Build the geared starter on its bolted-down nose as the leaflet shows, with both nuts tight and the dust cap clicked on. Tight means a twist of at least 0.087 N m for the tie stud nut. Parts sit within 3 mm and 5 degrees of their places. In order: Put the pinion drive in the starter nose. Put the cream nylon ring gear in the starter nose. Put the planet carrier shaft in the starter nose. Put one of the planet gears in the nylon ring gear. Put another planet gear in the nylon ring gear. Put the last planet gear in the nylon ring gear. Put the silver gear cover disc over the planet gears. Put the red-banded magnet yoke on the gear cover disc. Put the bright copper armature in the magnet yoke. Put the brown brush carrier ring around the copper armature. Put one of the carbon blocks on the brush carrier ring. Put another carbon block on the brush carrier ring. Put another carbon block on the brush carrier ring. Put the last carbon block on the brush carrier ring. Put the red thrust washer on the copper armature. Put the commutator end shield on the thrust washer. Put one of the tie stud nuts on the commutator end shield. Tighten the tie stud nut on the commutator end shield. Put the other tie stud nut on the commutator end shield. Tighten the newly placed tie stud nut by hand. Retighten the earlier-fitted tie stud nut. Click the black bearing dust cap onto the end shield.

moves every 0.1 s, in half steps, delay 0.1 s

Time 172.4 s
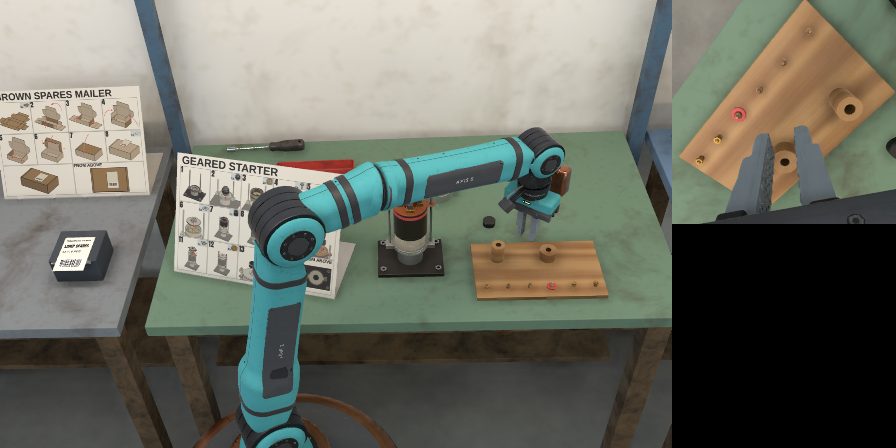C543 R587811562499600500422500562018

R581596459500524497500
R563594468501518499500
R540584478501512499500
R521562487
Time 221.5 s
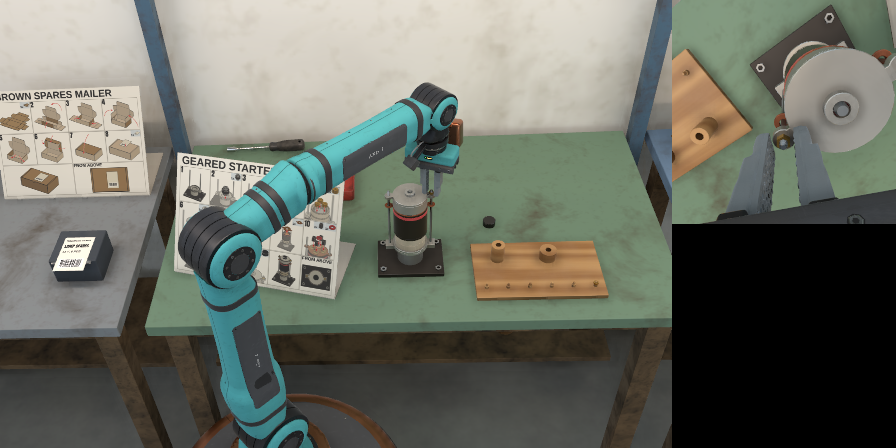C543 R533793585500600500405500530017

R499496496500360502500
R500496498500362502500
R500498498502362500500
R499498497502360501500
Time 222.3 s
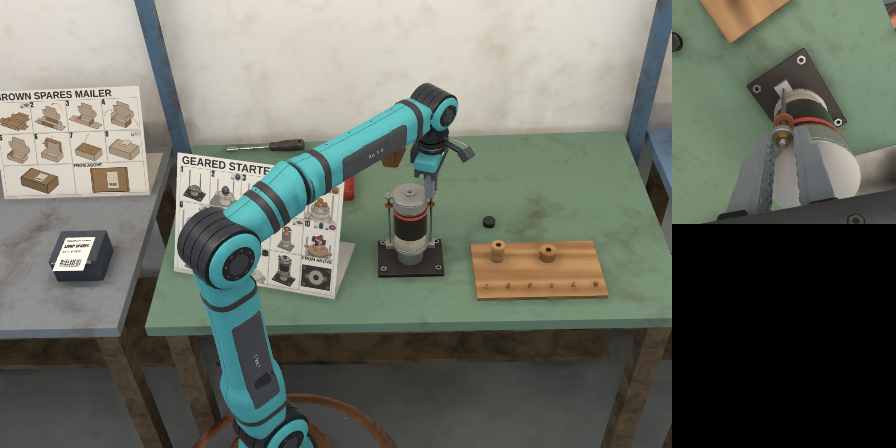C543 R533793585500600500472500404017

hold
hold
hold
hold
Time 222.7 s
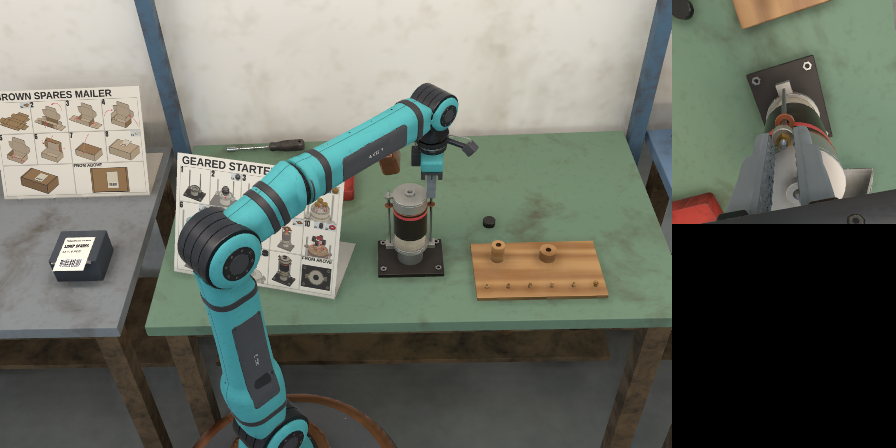C543 R533793585500600500491500400017

R498496498500500500483
hold
hold
hold
R500496496500512500500
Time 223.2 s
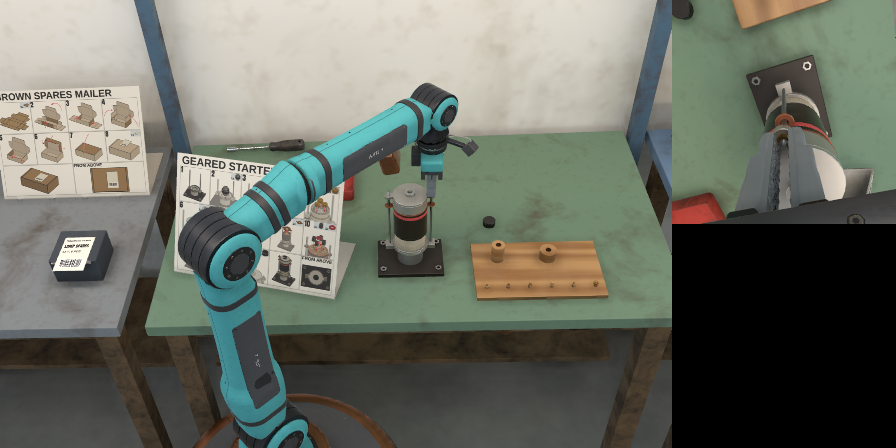C543 R533793585500600500491500400009

R500496496500552500500
R500496496500596500500
R499496496500624500500
R499496496500636500500
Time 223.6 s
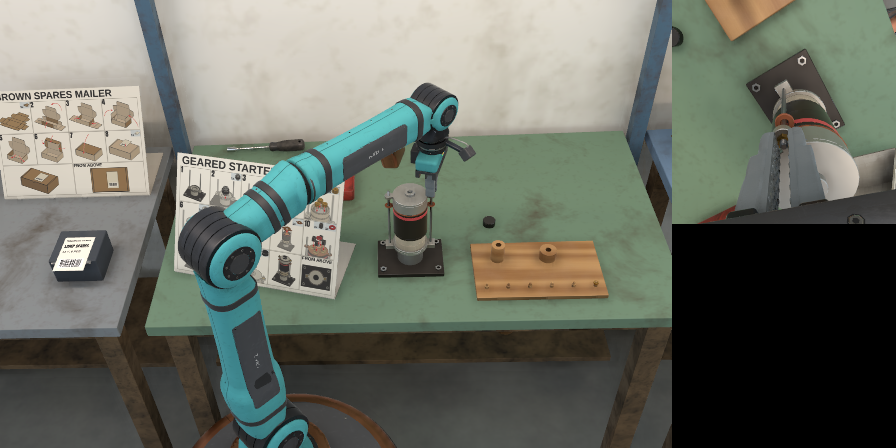C543 R533793585500600500459500409009

R498496497500638500500
R497496497500640500500
R498496496501640498500
R499496497501640498500
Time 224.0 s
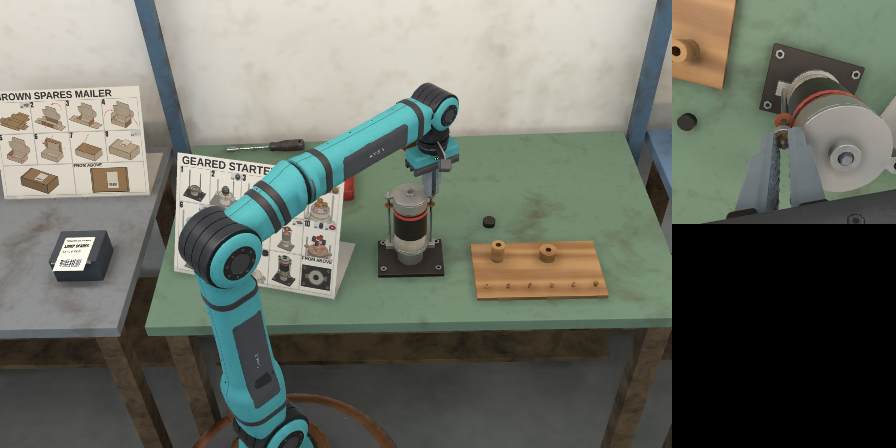C543 R533793585500600500403500475009

R499496498500640498500
R498496496500640500500
R497496496500640500500
R499496496500640500500
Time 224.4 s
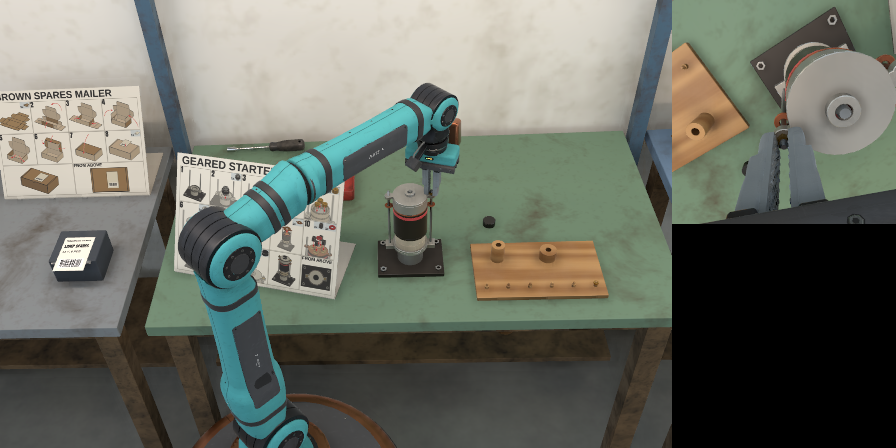C543 R533794585500600500415500553009

R498496497500640500500
R497496497500640500500
R498496496500640500500
R497496497500640500500
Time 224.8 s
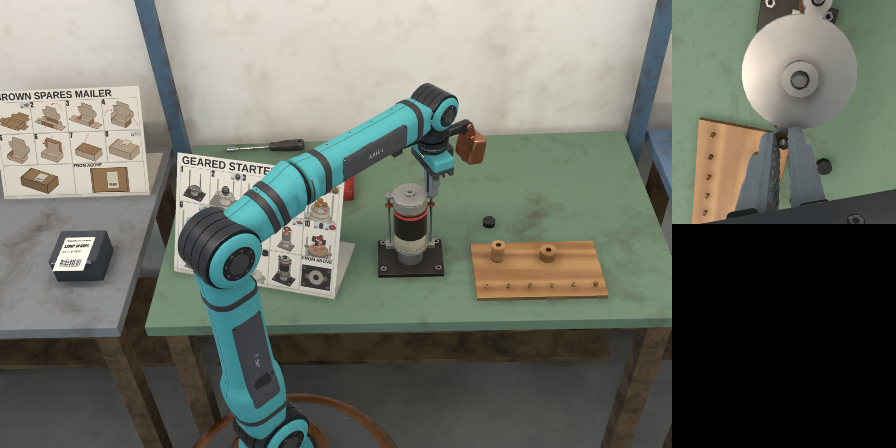C543 R534794585500600500479500598009

R497496497500640500500
R498496498500640500500
R497496496500638502500
R497496497501638502500
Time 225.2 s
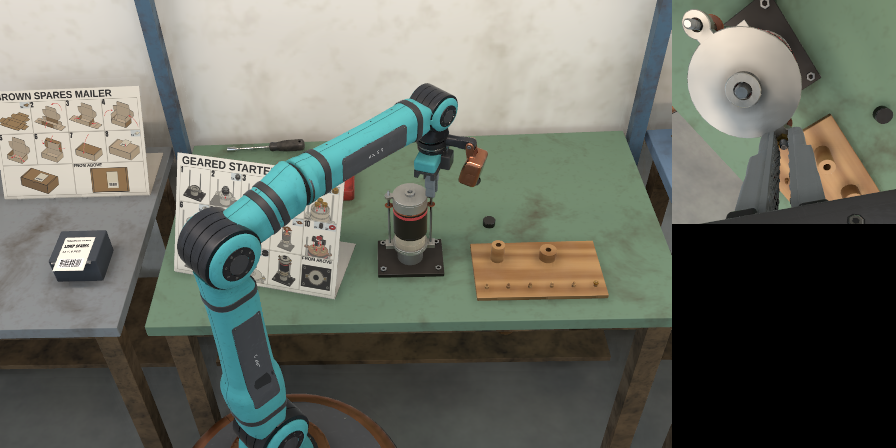C543 R534794585501600500548499588009

R498496497499640503500
R497496497499640501500
R497496498499640502500
R497496497500640500500
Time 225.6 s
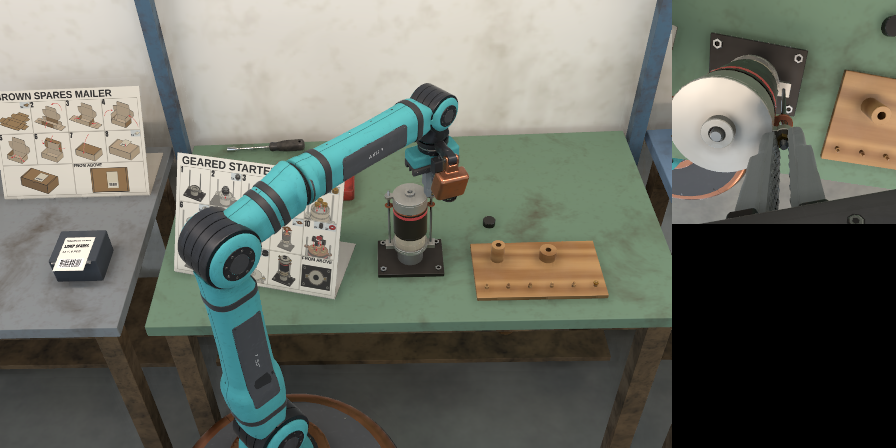C543 R533794585500600500596500527009

R498496498500640500500
R498496498500626500500
R498496499500586502500
hold
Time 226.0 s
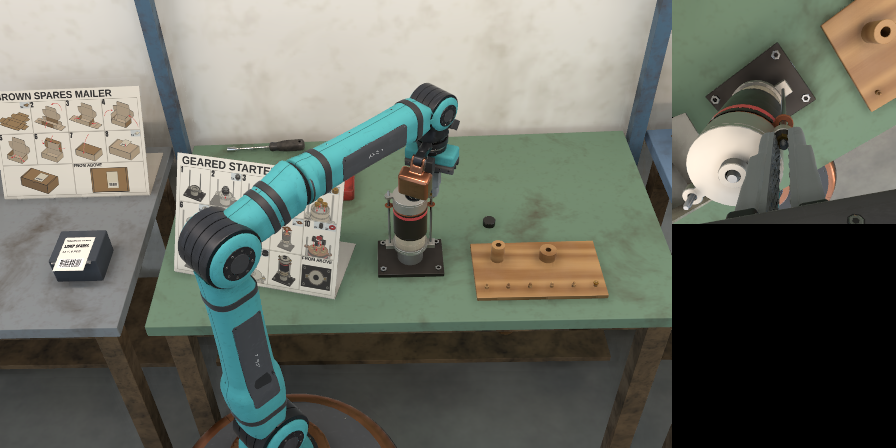C543 R533794585500600499588499453009

R499496498501516502500
hold
hold
R499496498502500499515
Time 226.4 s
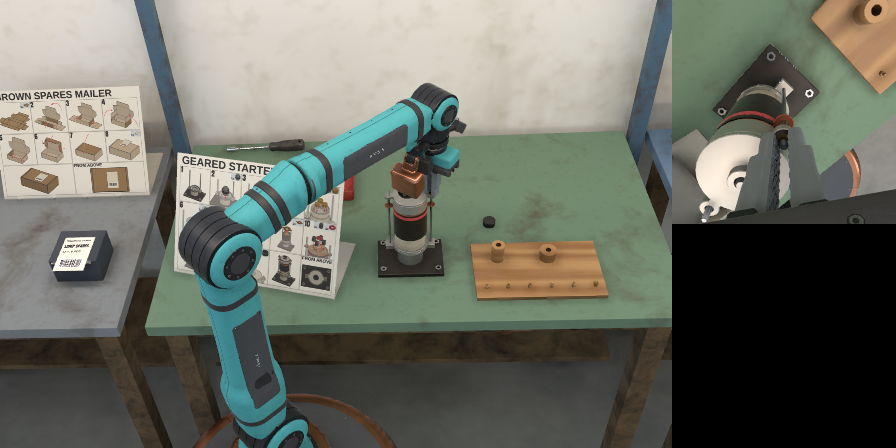C543 R533794585500600500582500443009

hold
hold
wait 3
R498496497
R498478497
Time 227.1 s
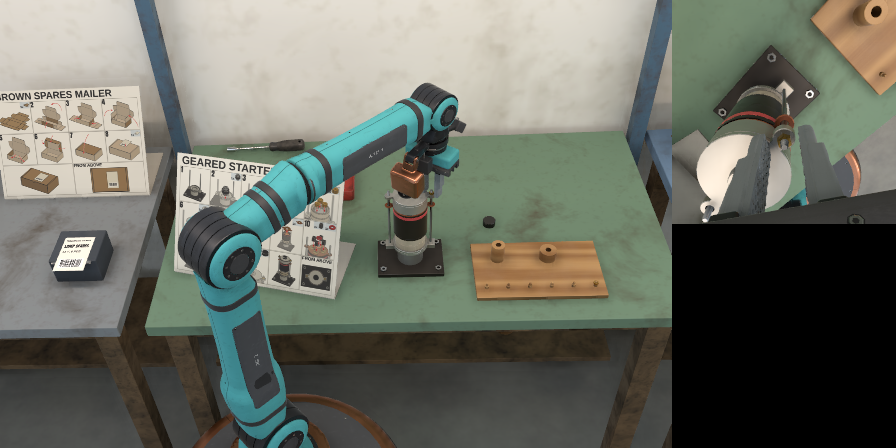C543 R533793585500600500582500443024

R500452497500498500500
R516438491500486500500
R537440484500470500500
R564460477500448500500
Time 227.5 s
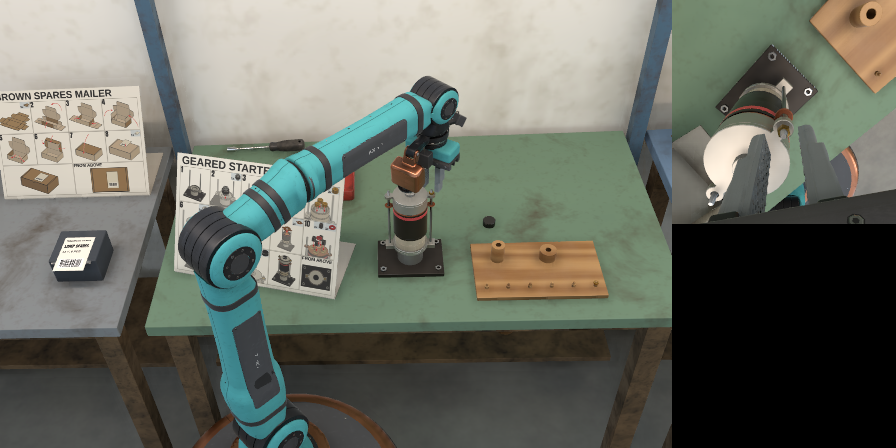C543 R534788585500600500583500444024

R583482471500432500500
R595502466500422500500
R600518464500418500500
R602528462500416498500
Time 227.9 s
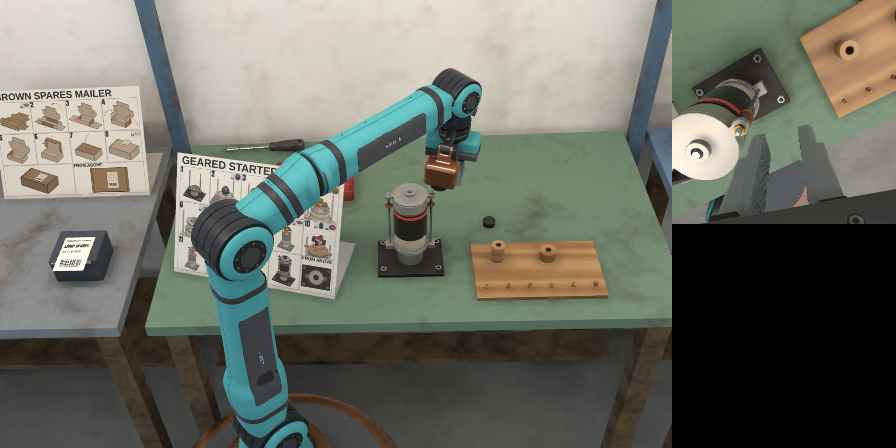C543 R548784580499600500598501481024

R602534463500416498500
R604536463500416498500
R603542464500416498500
R603544463500414498500
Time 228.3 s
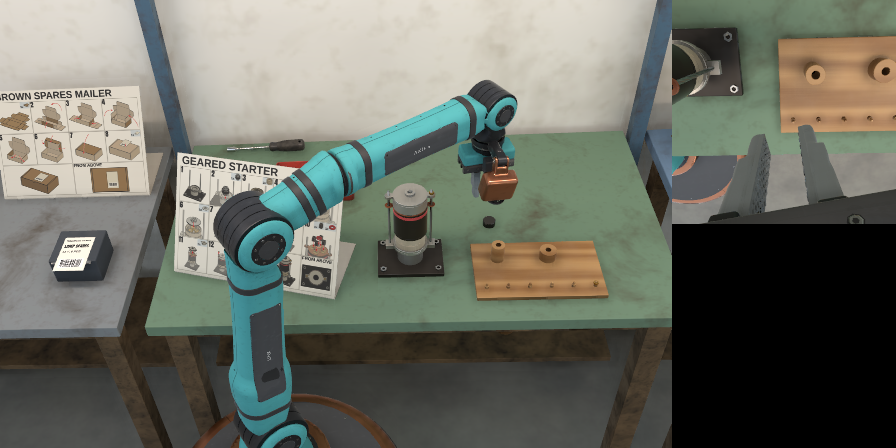C543 R563789575499600500597501523024

R603548464499414497500
R603550463499416497500
R601552463499416497500
R603554463501416499500
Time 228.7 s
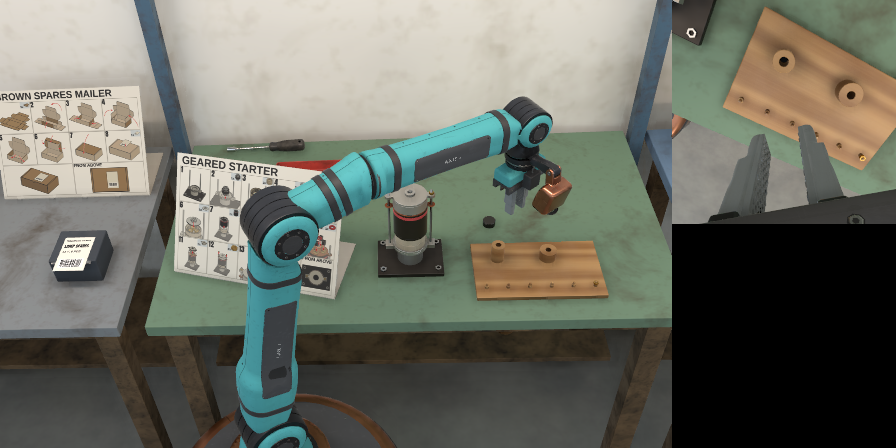C543 R583798569499600500571501571024

R603556462500416500500
R603560463500416500500
R603562465499416498500
R602564464501414497500
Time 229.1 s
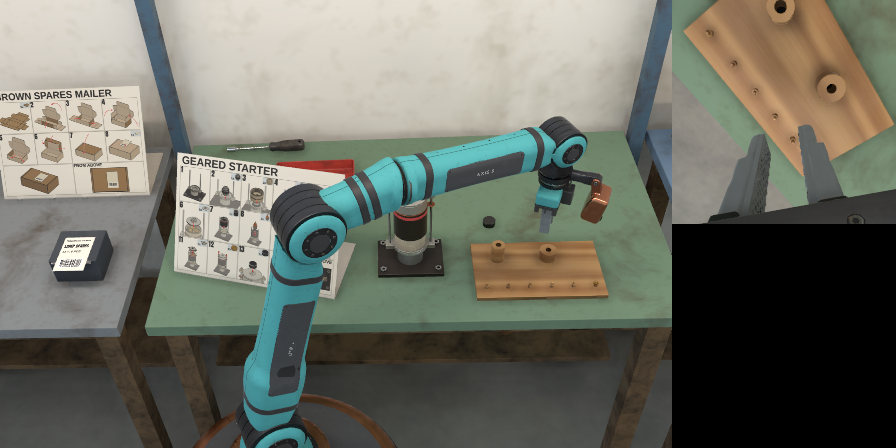C543 R598806564499600500535500594024

R602568463501416498500
R601572465502416498500
R598580465500420498500
R581578470500434498500
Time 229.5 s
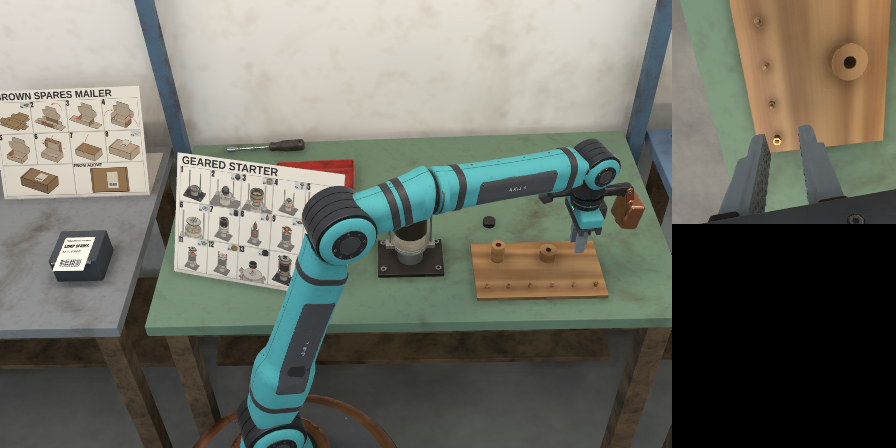C543 R615818559500600500487500599024

R555572477500452500500
R531550486
R511526494500488500500
hold
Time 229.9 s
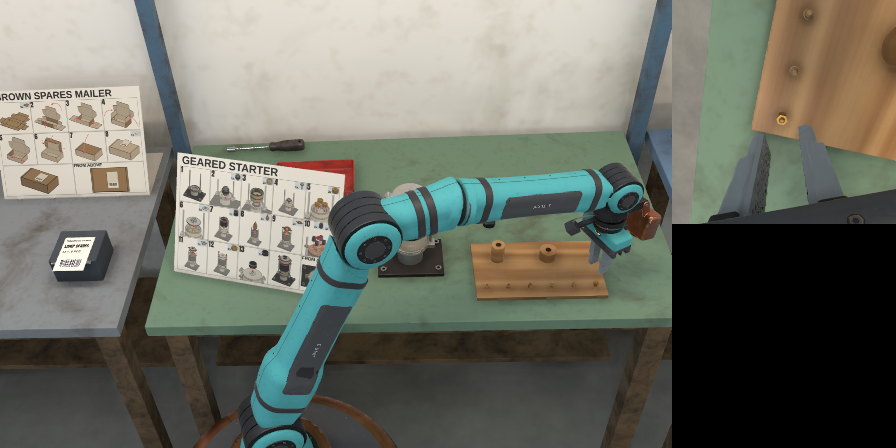C543 R626830555499600500457500590024

hold
hold
R499494497
R499494497501498498500
R499516497
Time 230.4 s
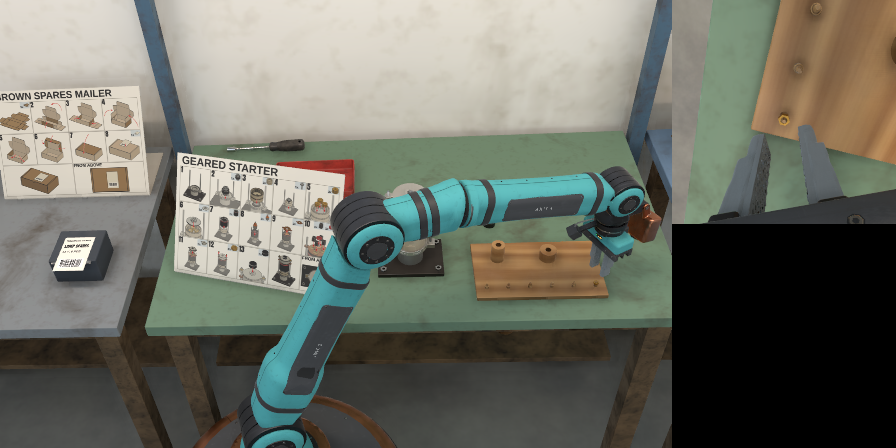C543 R626831555500600500455500589024

R499544497
R499564497
R501562498
R498542499
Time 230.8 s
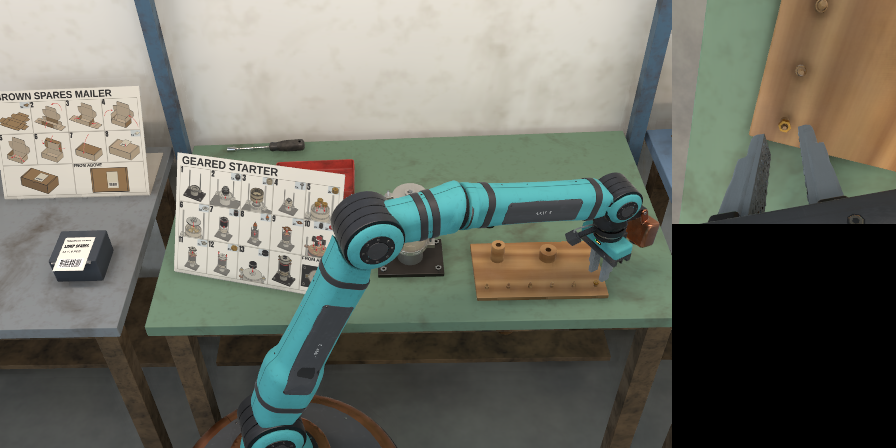C543 R627837555500600500454500589024

R498520499500500500500
hold
hold
hold
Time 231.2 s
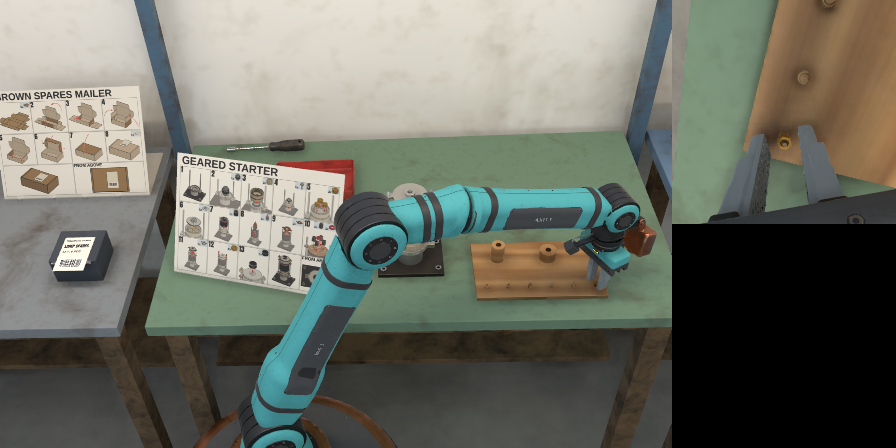C543 R627843555500600500454500589024

R499496497500500500476
hold
hold
hold
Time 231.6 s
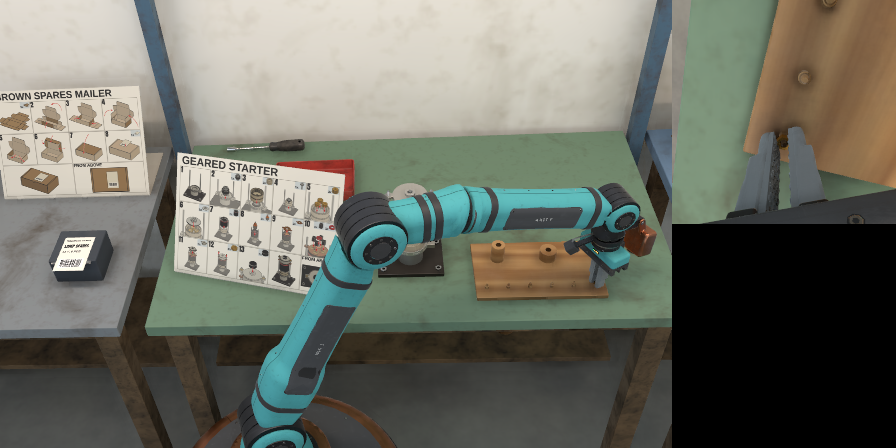C543 R627842555500600500454500589009

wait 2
R498492499
R498470499
R496442500500496500500
R476420503500482500500
R452412511500462500500
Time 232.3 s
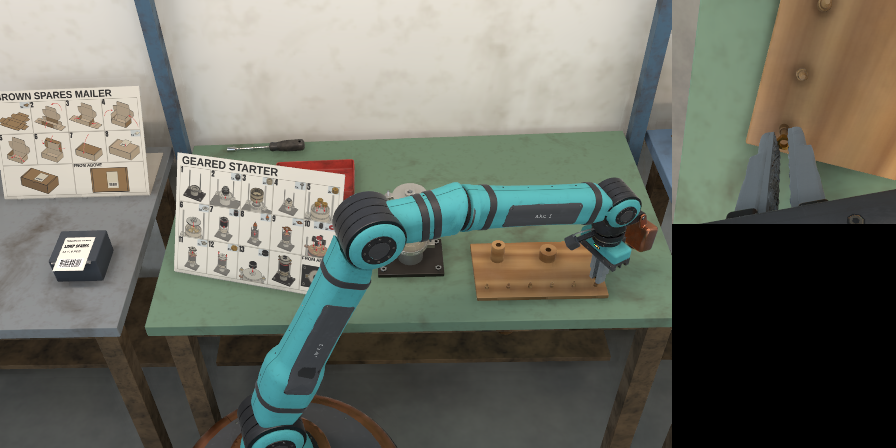C543 R626837555500600500453500588009

R423414519500440500500
R404416525500424500500
R392422526500414500500
R387424527500412500500
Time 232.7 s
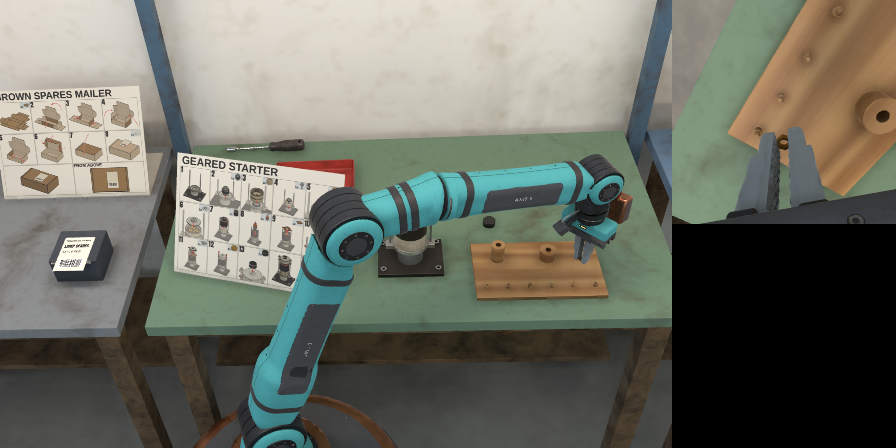C543 R612822559501600500422501562009

R386430527501410502500
R386432527501410502500
R388436528501410502500
R385438527501410502500
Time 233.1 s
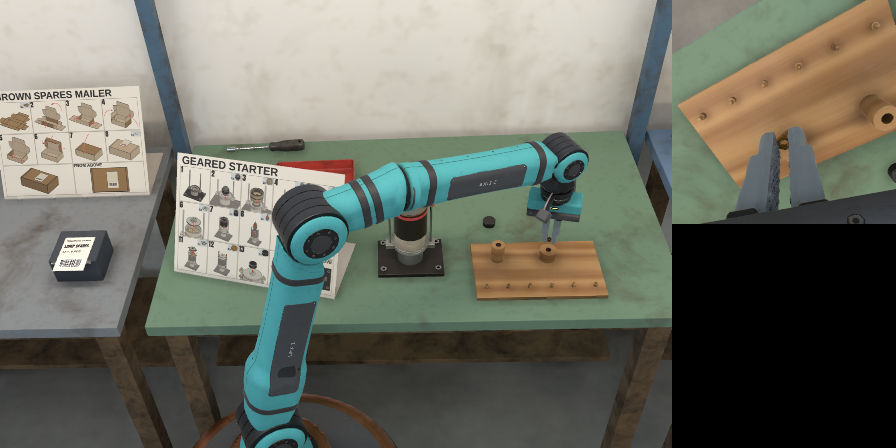C543 R593811564501600500401501515009

R385440528500410502500
R387440527500410502500
R386442528500410502500
R386444528500410502500
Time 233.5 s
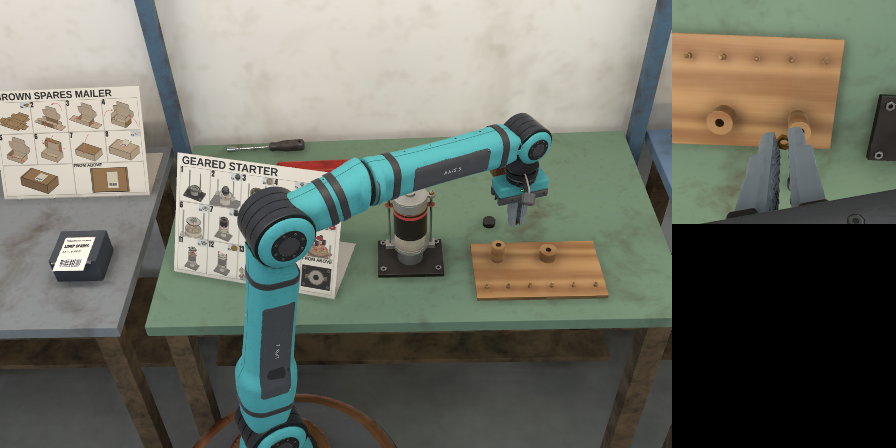C543 R574801569501600500407501464009

R387446527499410502500
R385448527502410501500
R387450527502410501500
R386452527501408501500
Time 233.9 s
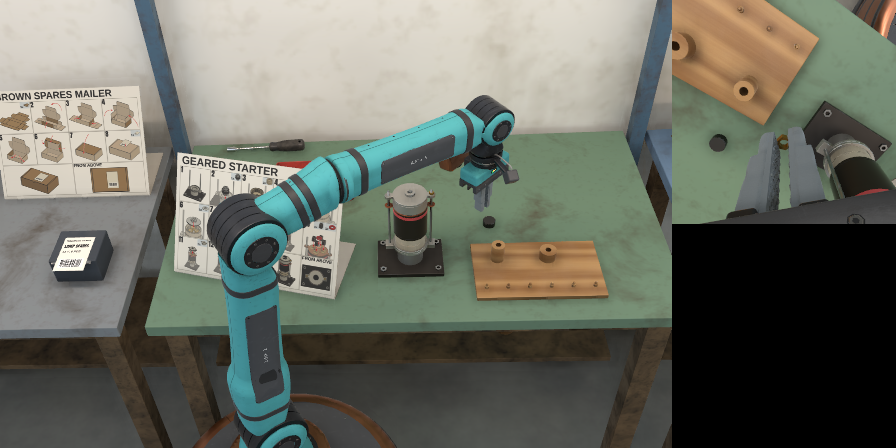C543 R558794573501600500432500427009

R386454528500408503500
R386456528499410503500
R386460528501410502500
R385462527500410500500
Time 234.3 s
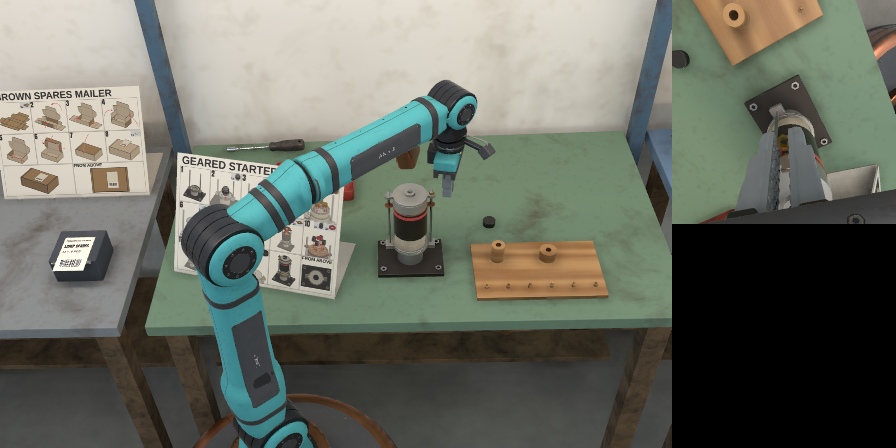C543 R537786578500600500484500401009

R385468528500410500500
R387474527500410502500
R393490527500414502500
R402504524500422502500
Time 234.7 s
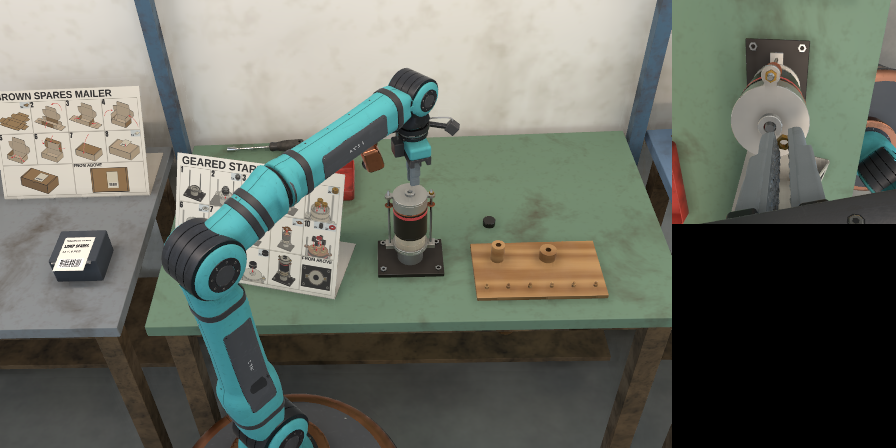C543 R519782583500600500535500406009

R427524517502442501500
R455538509502464501500
R479534503
hold
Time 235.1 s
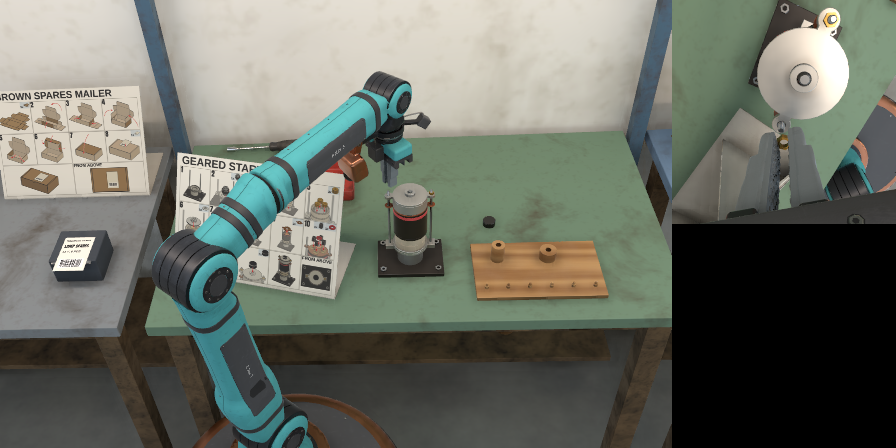C543 R509786586500600500558500418009

R497504498500498500500
hold
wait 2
R500500497
R498504499
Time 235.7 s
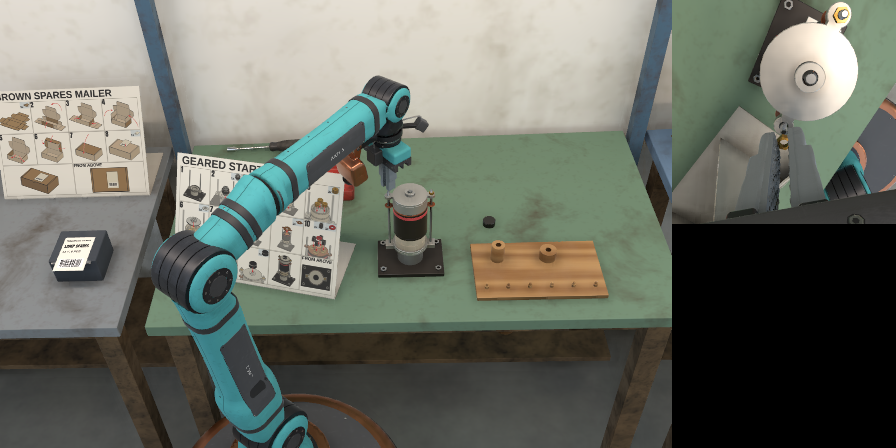C543 R509788586500600500559500419009

R498508499
R500510497
R500512497
R500512497
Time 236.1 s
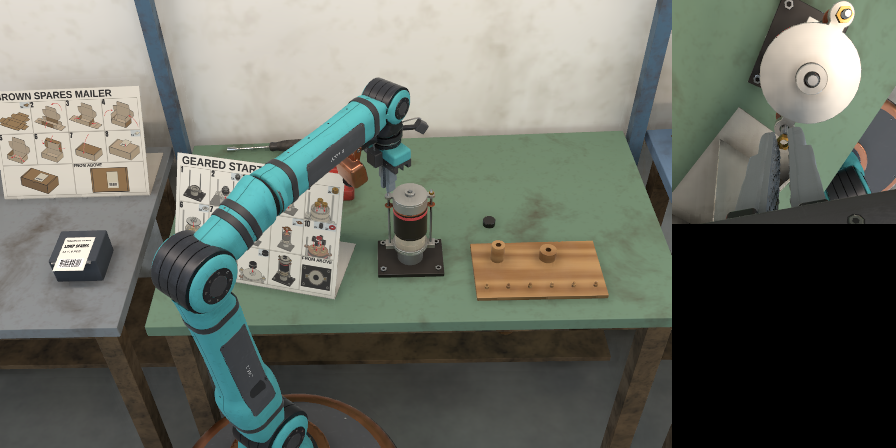C543 R509789586500600500559500419009

R500512497
R500512497
R500512497
R500510497
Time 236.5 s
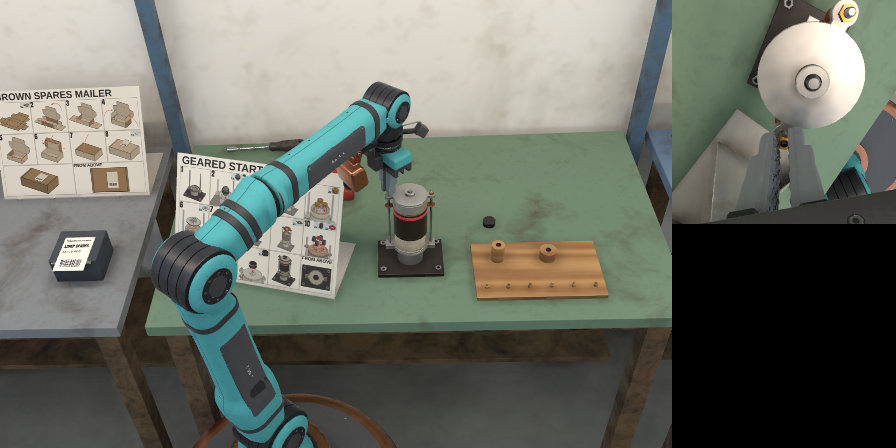C543 R509792586500600500559500419009

R498506499
hold
hold
R500500497500546500500
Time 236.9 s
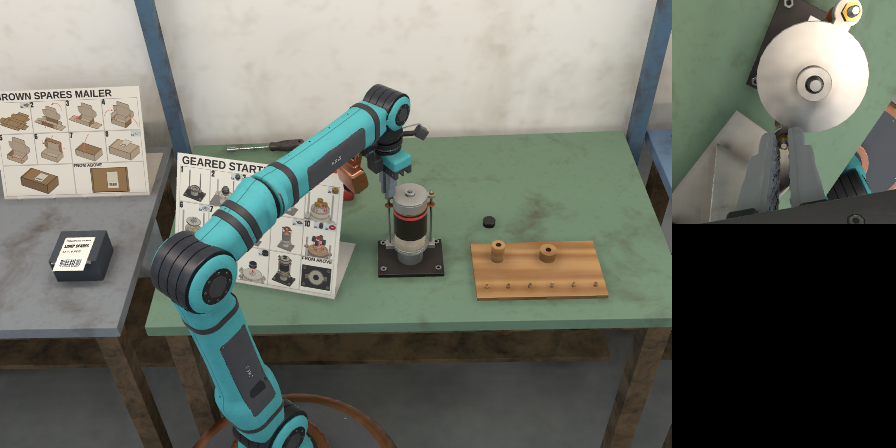C543 R509793586500600500559500419009

R500500497500592500500
R499500497500628500500
R499498497500640500500
R499498498502642500500
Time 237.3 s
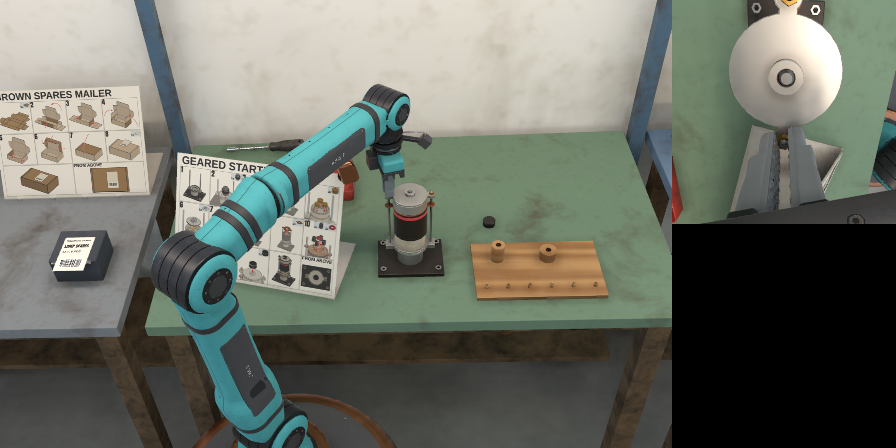C543 R509793586500600500513500401009

R498498498502644500500
R500498498502644500500
R499498498502644499500
R499498498502644499500
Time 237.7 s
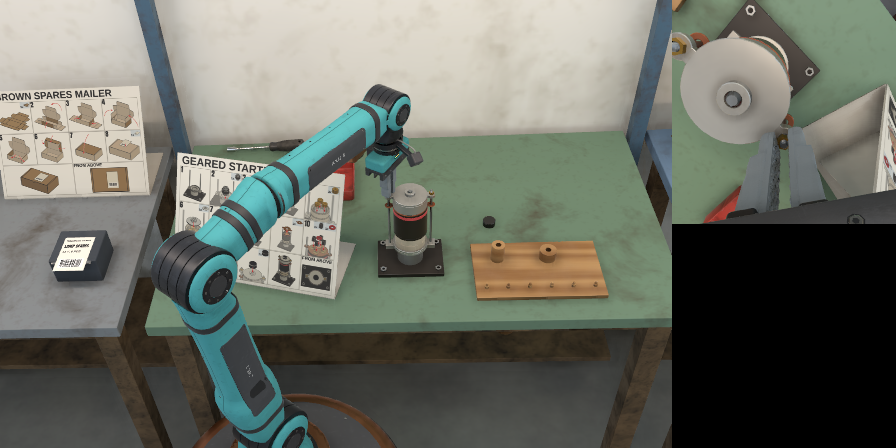C543 R509793586500600500428500430009

R499498499501644499500
R499498497501644498500
R499498497502644501500
R498498498502644500500
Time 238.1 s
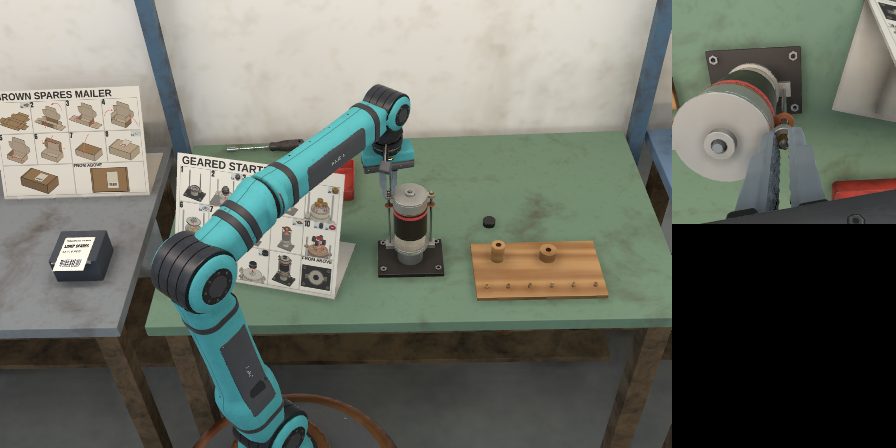C543 R509793586500600500400500506009

R500498498500644500500
R499498498500642500500
R499498498500642500500
R499498498500644500500
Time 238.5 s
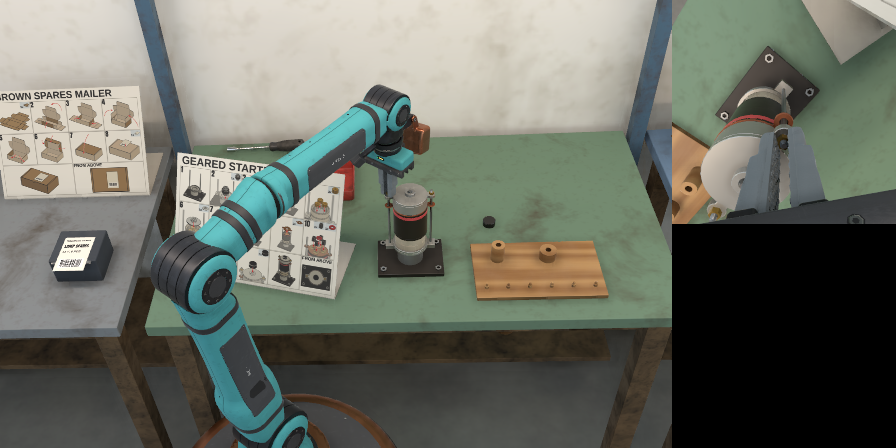C543 R509793586500600500429500570009

R500498497500644500500
R499498497500644500500
R499498498500644500500
R498498498500644500500
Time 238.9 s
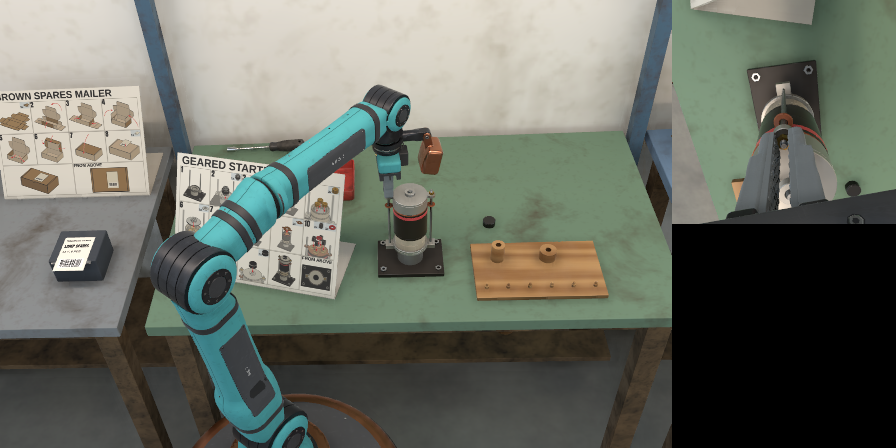C543 R509793586500600500514500599009

R500498498498644500500
R499498498498644501500
R499498498498644501500
R500498497500644500500
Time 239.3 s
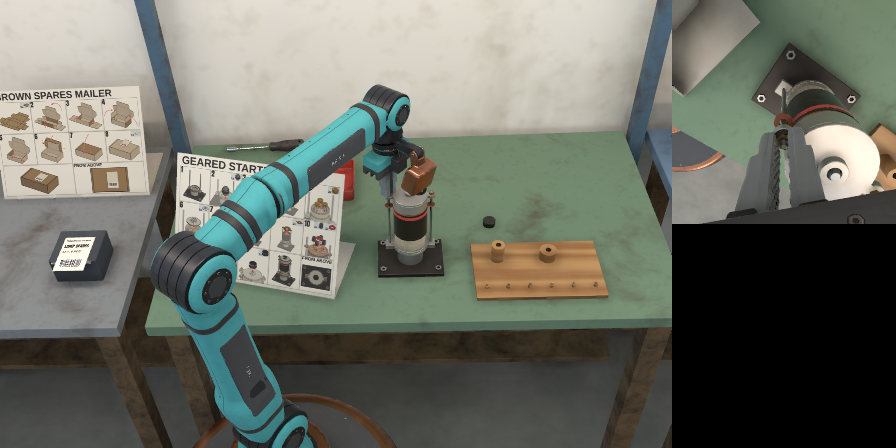C543 R509793586500600500576500565009

R499498497500644500500
R499498497500644500500
R498498498500638500500
R498498498500598500500
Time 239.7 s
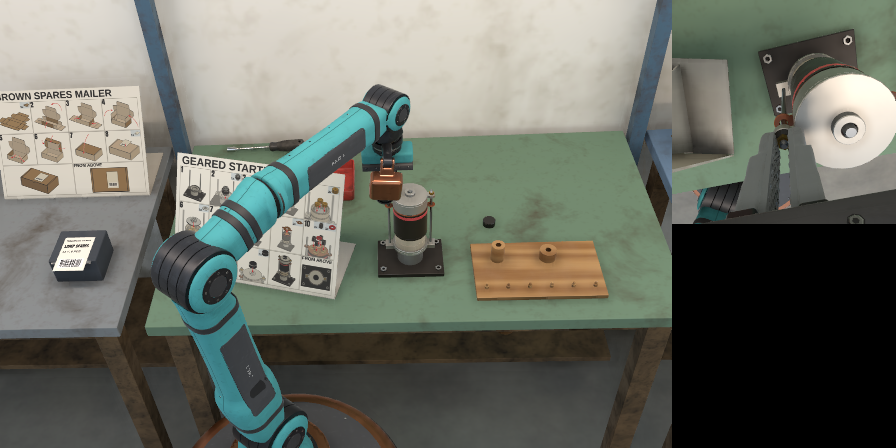C543 R509793586500600500599500488009

R500498498500554500500
hold
hold
hold
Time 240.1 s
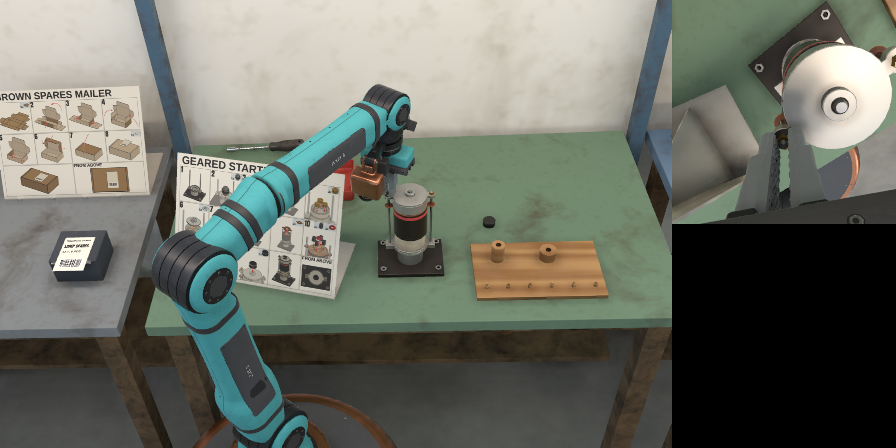C543 R509793586500600499590500456009

hold
R499498498502502499510
R499498498502502499508
hold
hold
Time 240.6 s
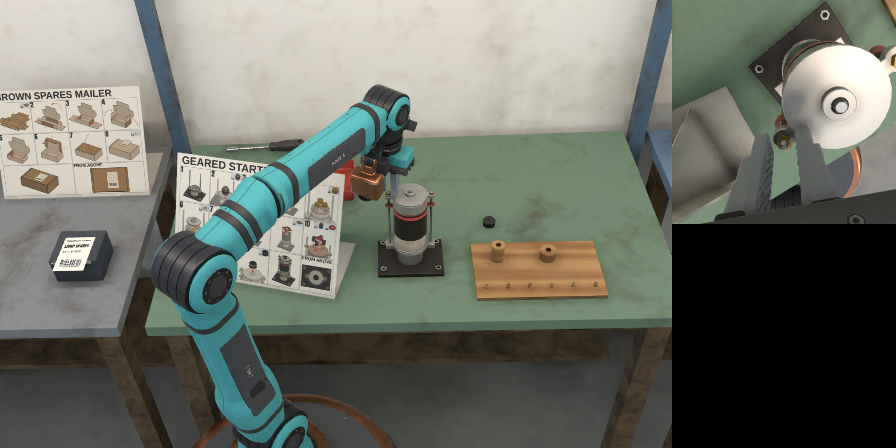C543 R509793586500600500589500455017

R498496496
hold
R498496496500476500500
R498498496500432500500
R498498496500394500500
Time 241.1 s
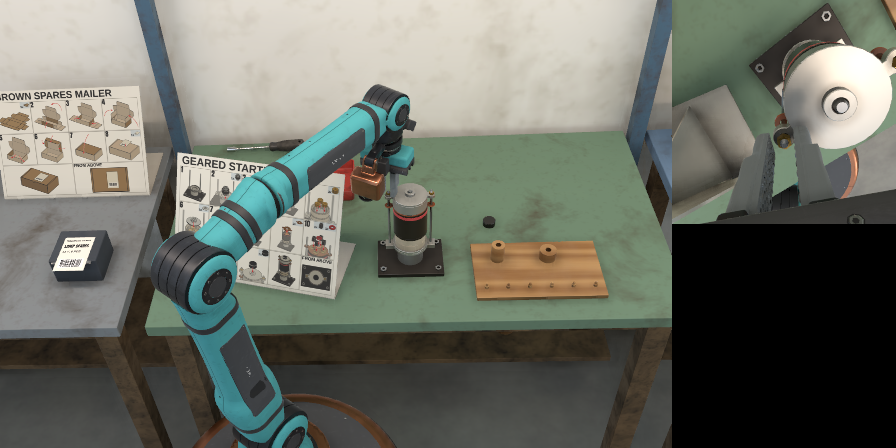C543 R509793586500600500594500467017

R499498498500370500500
R500498498500364500500
R500498498500360500500
R498498498500360500500
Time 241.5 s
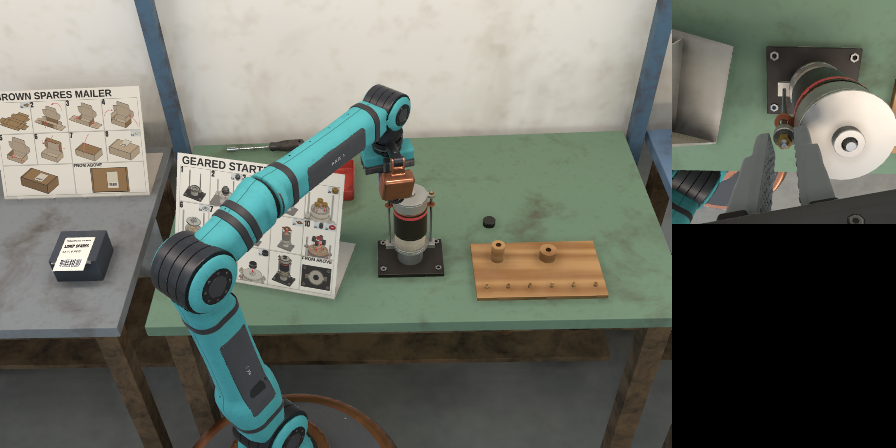C543 R509793586500600500591500541017

R499496497500360500500
R500496497500360500500
R499498499501360499500
R498498497502360499500
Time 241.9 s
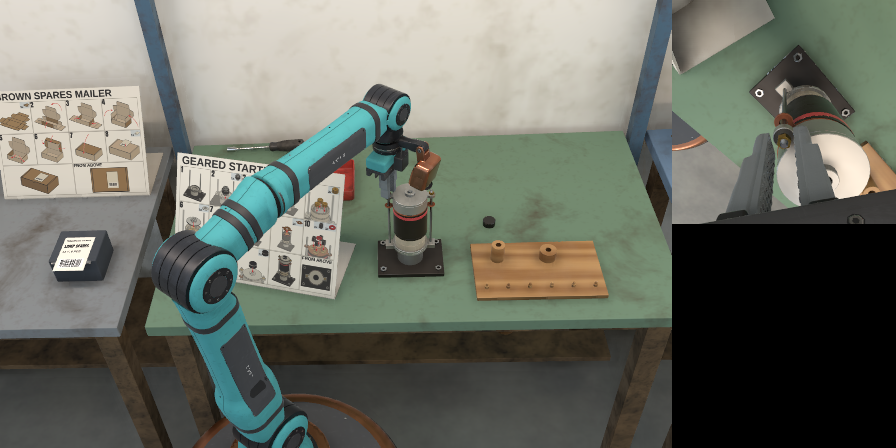C543 R509793586500600499543501590017

R499498496502360499500
R499498496500360500500
R500498498500360500500
R499498498500360500500
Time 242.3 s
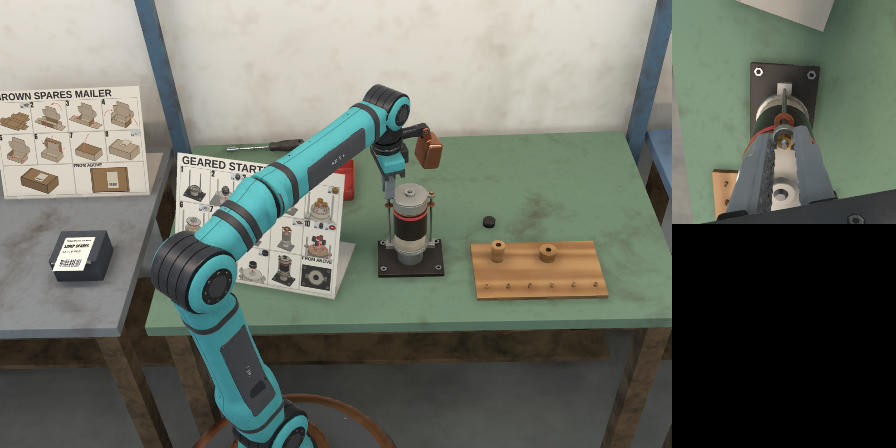C543 R509793586500600500464500593017

R499498497500360500500
R498498496502360501500
R499498498501360502500
R499498498500362500500
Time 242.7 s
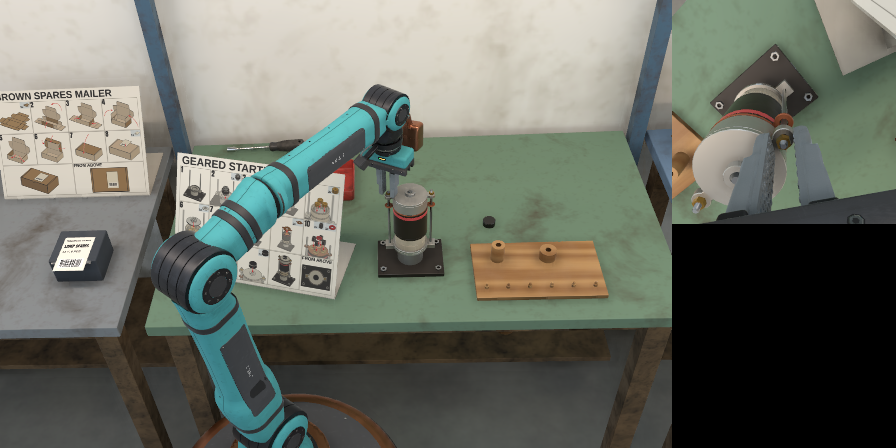C543 R509793586500600500408500539017

R499496498500362500500
R500496496500360500500
R498498496500360500500
R499498497502360501500
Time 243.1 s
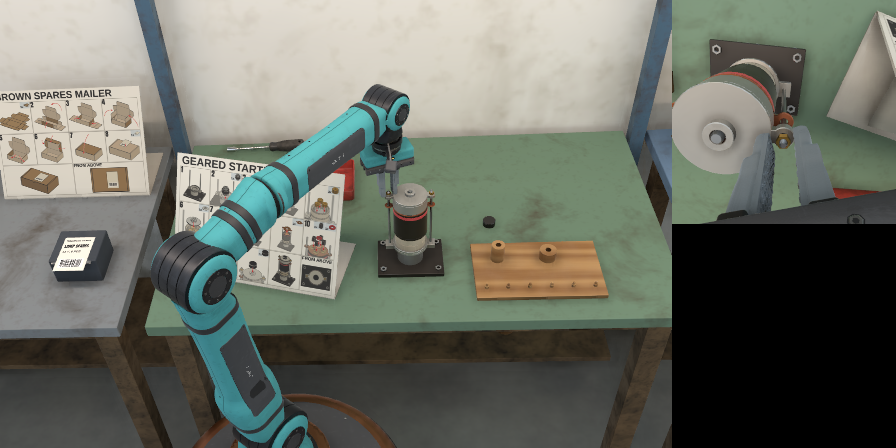C543 R509793586500600500412500452017

R499498497500360500500
R500498497500360500500
R499498498498360501500
R499498498498384501500
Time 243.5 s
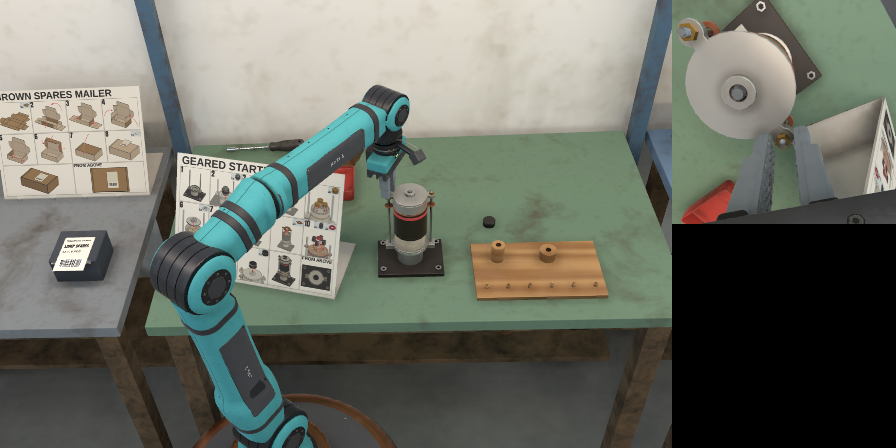C543 R509793586500600500465500407017

R499498498500428500500
R500498498500466500500
hold
hold
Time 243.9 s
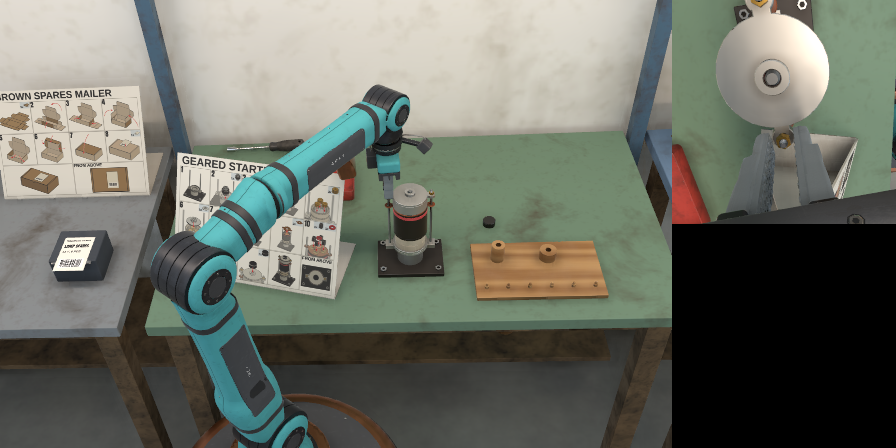C543 R509793586500600500506500400017

hold
R498498498500502500483
hold
hold
